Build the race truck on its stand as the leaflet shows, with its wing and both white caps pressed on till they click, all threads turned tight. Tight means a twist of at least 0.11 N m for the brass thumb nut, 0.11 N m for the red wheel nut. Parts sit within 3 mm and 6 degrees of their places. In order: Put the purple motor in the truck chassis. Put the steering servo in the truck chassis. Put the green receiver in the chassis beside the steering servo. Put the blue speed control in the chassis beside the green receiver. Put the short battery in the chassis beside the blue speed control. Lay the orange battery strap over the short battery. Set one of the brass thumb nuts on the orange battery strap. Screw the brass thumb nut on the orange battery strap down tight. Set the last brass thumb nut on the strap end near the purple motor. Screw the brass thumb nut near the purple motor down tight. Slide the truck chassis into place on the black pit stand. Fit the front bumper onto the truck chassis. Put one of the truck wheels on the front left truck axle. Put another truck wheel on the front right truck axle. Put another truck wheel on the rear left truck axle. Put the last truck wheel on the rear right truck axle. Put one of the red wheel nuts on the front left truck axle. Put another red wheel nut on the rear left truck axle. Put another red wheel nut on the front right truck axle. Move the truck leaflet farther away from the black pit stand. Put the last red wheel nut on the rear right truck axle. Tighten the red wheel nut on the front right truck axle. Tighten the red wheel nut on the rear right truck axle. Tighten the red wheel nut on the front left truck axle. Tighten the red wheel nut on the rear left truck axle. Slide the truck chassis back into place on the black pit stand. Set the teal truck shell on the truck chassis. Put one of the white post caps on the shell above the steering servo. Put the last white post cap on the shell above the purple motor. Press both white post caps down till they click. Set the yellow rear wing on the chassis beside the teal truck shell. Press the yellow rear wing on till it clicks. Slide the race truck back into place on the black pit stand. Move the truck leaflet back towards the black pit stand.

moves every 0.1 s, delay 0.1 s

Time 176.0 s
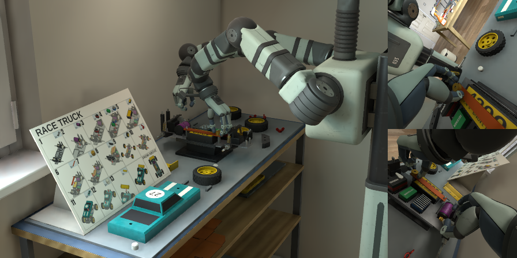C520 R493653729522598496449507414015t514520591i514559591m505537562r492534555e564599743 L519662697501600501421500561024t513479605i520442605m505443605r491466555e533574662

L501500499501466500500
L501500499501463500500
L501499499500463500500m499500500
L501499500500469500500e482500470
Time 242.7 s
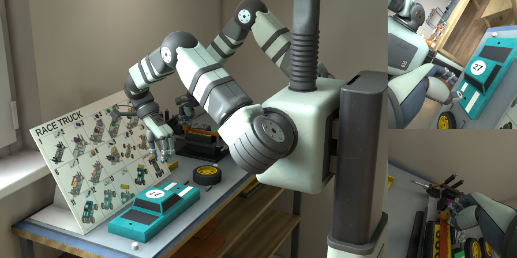C520 R491663713501600500456501590000t506534602i521550605m504543603r492536547e541561663 L475652620501600501427500568024t513479604i520443606m505443606r491466555e493569585

Rt508512496i498491497m500497499r500500501
Rt507502500i499498499m501504501r500499504
Rt507491502i500505500m501511502r500498506
Rt506487502i500507500m501513502r500500506
Rt507487502i500507500r500499505
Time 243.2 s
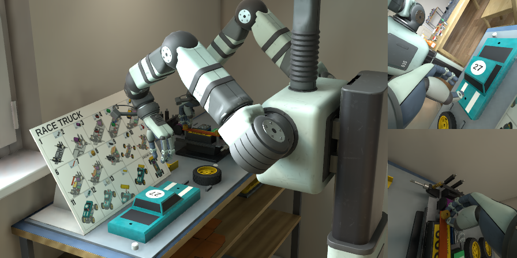C520 R491662713501600500456500590012t508528603i521554605m505553605r492535553e541561663 L475652620501600501427500568024t513479604i520443606m505443606r491466555e493569585

Rt507489501i499504500
Rt506492501
R499500498t502496500i499503500
Rt499501500i500503501
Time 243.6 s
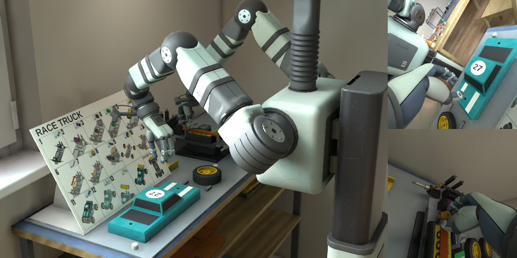C520 R491662712501600500456501590026t515518604i519556605m505557605r492534555e541561662 L475652620501600501427500568024t513479604i520443606m505443606r491466555e493569585

Rt498503500i500504501
R500499499500493500500t498503500i501504501
R500500499500481500500i501504501
R500500499500467500500
R501500499500455500500
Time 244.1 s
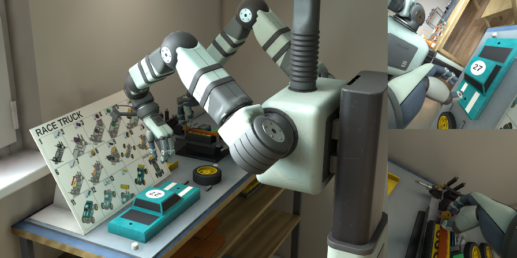C520 R491662712501600500441501581023t513521604i519556605m505557605r492534555e545560667 L475652620501600501427500568024t513479604i520443606m505443606r491466555e493569585

R501500500500449501500i501504501
R500500500500447501500
R500500499500451501500i501502500
R501500499500459500500i500498499
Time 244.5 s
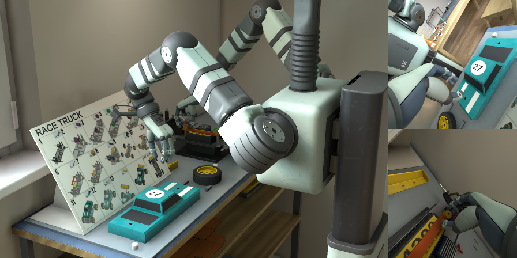C520 R491662712500600501403500522024t513521604i520560606m505555604r492534555e554563680 L475652620501600501427500568024t513479604i520443606m505443606r491466555e493569585

R501500499500472500500m500503501
R501500499500487500500m500504501
Ri500499500
Rm500504502
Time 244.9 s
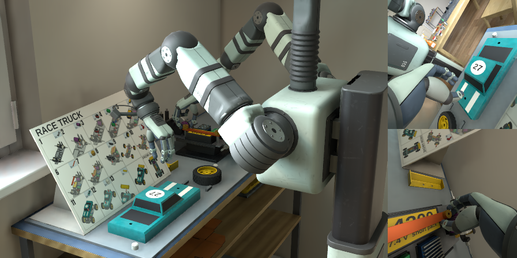C520 R491662712499600501401499489023t513521604i520558605m505556604r492534555e555567684 L475652620501600501427500568024t513479604i520443606m505443606r491466555e493569585

Rm500504502
Rt500503500i500498500m500499501
Rt500505500i500496500m500496500
Ri500496500m500495500
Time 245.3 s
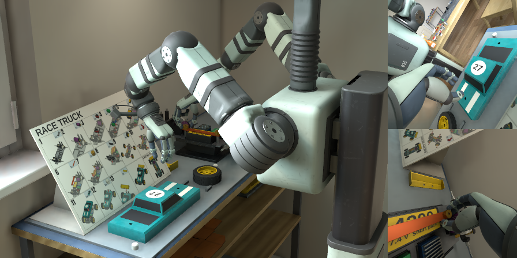C520 R491662712499600500401499489019t513523604i520556605m505555605r492534555e555567684 L475652620501600501427500568024t513479604i520443606m505443606r491466555e493569585

Rt500504500i500495500m500495500
Rt500504500i500501500m500496500
Rt500504500m500495500
Rt500505499i499495499m500498499r500500499
Rt501510496i498491498m500495497r500500497
